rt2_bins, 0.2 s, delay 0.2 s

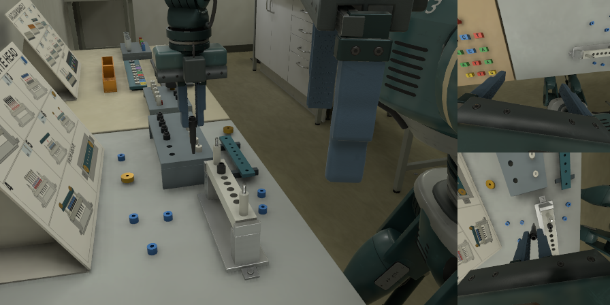R 436 -27 182, 0 0 -100, -94 -33 0, 15. L 273 351 341, 0 0 -100, 0 -100 0, 110. Base. Camera 325 633 458, 7 -89 -46, -100 -7 0

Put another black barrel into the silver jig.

0 115 132 122 128 128 128 255 128 128 128 128 128 128 0 128 128 128
